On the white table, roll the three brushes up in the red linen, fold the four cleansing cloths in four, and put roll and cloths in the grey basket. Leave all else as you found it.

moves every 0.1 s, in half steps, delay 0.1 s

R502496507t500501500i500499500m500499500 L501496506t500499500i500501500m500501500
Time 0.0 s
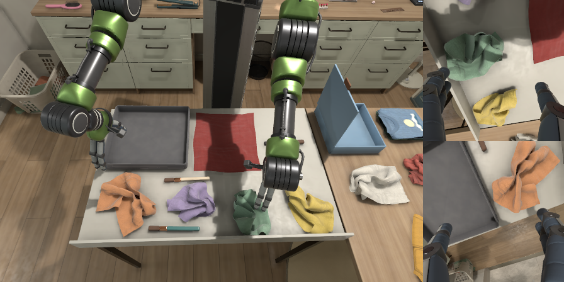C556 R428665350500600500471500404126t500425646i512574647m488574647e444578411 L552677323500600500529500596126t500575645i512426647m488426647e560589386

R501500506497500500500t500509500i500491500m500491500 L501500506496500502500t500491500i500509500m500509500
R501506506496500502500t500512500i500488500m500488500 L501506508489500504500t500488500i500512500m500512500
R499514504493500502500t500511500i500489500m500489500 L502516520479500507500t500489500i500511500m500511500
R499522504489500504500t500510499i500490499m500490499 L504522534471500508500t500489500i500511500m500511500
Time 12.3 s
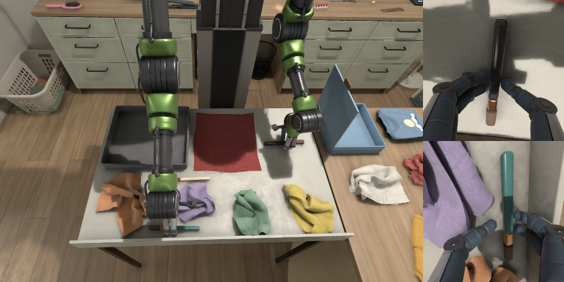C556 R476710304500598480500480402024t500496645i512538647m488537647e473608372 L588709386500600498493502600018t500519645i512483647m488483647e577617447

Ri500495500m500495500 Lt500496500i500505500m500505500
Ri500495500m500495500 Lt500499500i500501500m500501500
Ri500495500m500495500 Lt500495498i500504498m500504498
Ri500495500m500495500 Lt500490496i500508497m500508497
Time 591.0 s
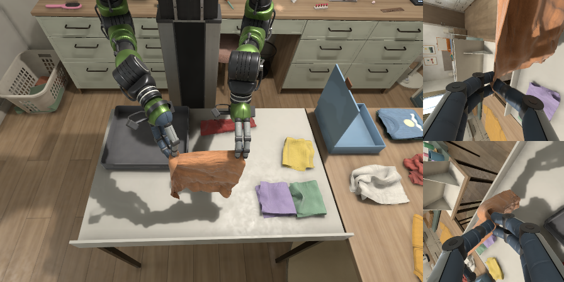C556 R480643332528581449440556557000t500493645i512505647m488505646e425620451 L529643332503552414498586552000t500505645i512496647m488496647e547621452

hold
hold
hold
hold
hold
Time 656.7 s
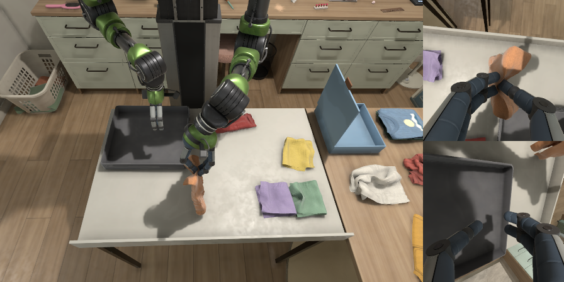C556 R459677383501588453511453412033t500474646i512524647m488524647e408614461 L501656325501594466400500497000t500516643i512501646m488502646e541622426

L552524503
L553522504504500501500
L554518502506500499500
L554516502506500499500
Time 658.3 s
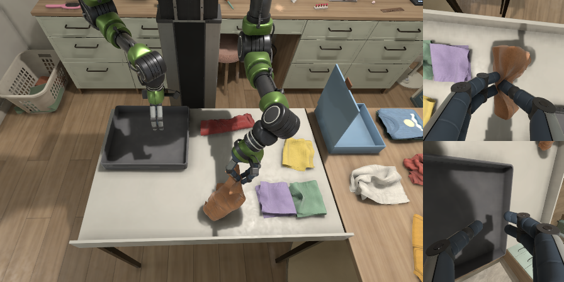C556 R460677383501588453511453412033t500474646i512524647m488524647e408614461 L536672326501597476400500497000t500516643i512501646m488502646e544622426

L544536502
L544536502503500500500
L539534503503500500500
L536532503
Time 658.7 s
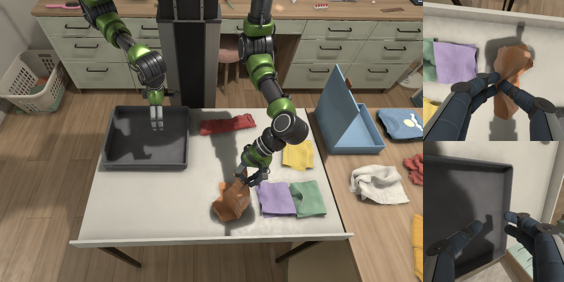C556 R460677383501588453511453412033t500474646i512524647m488524647e408614461 L542677326500597478400500497000t500516643i512501646m488502646e544622424

L526526503
L520518503
L512510502
hold
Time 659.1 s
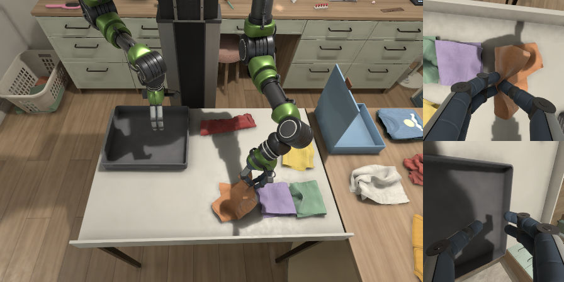C556 R460677383501588453511453412033t500474646i512524647m488524647e408614461 L546682326500598479400500497000t500516643i512501646m488502646e545622423

L502500501
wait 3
R509500492500500497500t500496500i500504500m500504500 L500500503
R521500481502502494500t500488500i500512500m500512500
R537504466505504491500t500483500i500517500m500517500 L503502502
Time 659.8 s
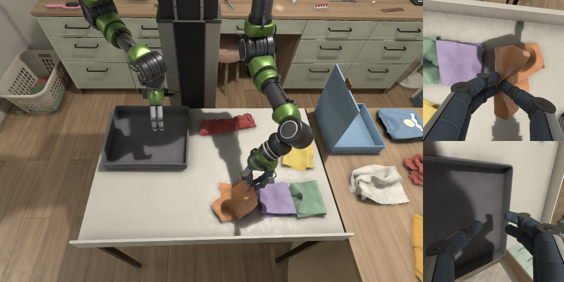C556 R460677382501588453511453412036t500473646i512526647m488526647e408614461 L547682326501598479400500497000t500516643i512501646m488502646e545622423

R549506455506506489500m500514500 L506502502502500501500
R555508450507506488500 L506504502
R556508445507506488500 L506504502
R556510445507506488500 L506504502
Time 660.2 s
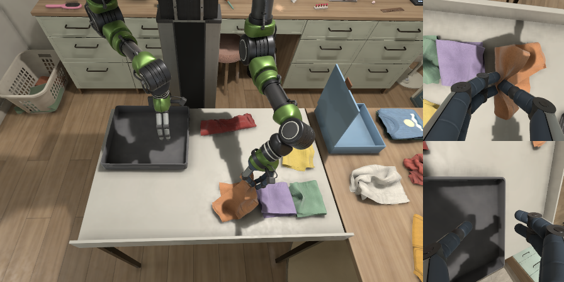C556 R469679374505590457505456410067t500457646i512541647m488541647e416618452 L548683326500598479400499497000t500516643i512501646m488502646e545622422

R557512448507506488500 L505502504
R557512448508506486500 L505502504
R557514448508506486500 L505504504
R555514447510506487500 L506504502
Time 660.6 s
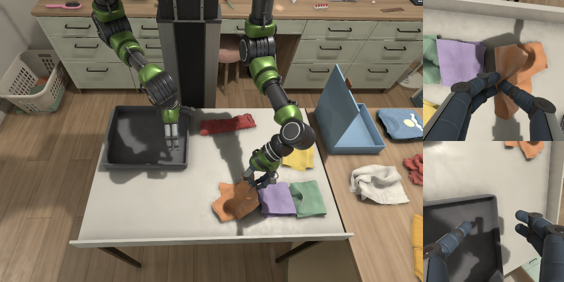C556 R477681366510591460499460408067t500457646i512542647m488541647e422621445 L548684327500598479400499497000t500516643i512501646m488502646e546622422

R555516447510506487500 L506504502501500498500
R555516447508504486500 L506504502
R555516447508504486500 L506504502
R555518447508504486500 L504504501
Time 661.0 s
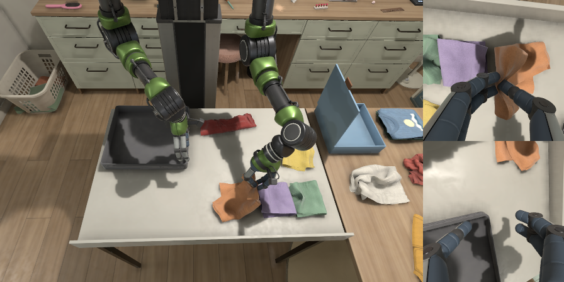C556 R488684356516592465493466406067t500457646i512542647m488541647e431623432 L550685327501598480400500497000t500516643i512501646m488502646e546622422

R555518447510506487500 L504504501
R555522447511504486500 L503504502
R554522448511504486500 L505504504502500501500
R554524448511504486500 L506504502
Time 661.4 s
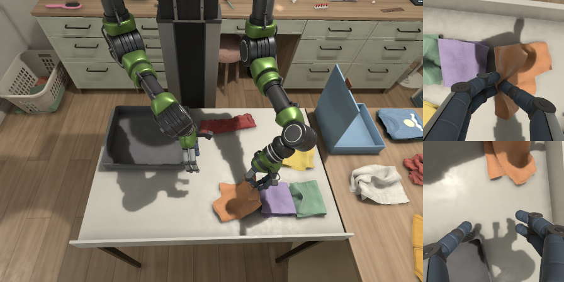C556 R497688347522593470489472405067t500457646i512542647m488541647e438622420 L550686327501598480400500497000t500516643i512501646m488502646e546622421

R551526449513504487500 L506506502
R551528449513504487500 L504506501503500500500
R551530449513504487500 L503506502
R551530451514504488500 L504504501
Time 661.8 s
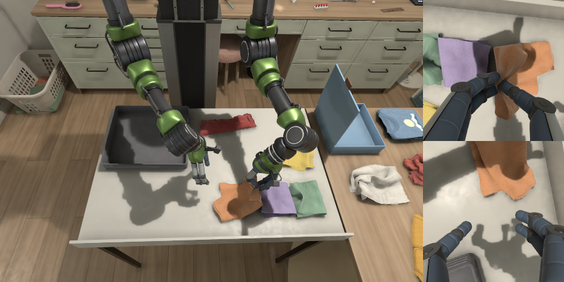C556 R505692340527593476485479403067t500457646i512542647m488541647e443620411 L551687327500598481400500497000t500516643i512501646m488502646e546622421

R551532451514502488500 L506504502
R547530453514502488500 L506504502503500500500
R542528460513502490500 L503504502
R533522468510502490500 L502502501
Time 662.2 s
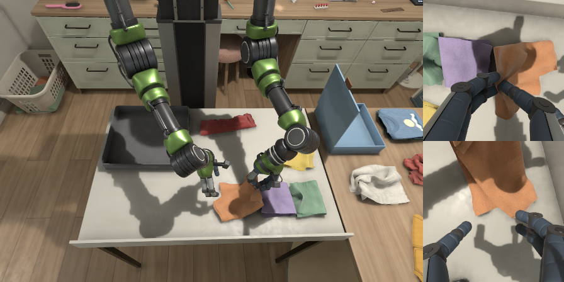C556 R513697332533593483483488402067t500457646i512542647m488541647e451615397 L552688327500598482400500497000t500516643i512501646m488502646e547622420

R523516477508502493500 L502502501
R513508487
hold
hold
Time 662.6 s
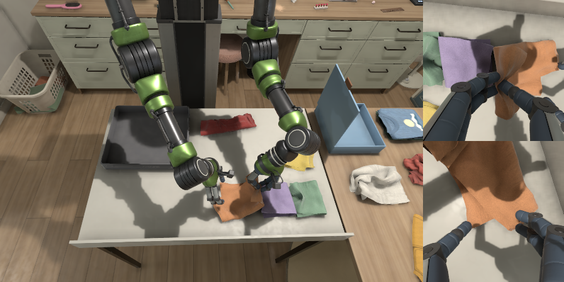C556 R518700327536592487481493402067t500457646i512542647m488541647e457608386 L553688326500599483400500497000t500516643i512501646m488502646e547621419

hold
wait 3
R496498502 L498498503
L496498502
hold
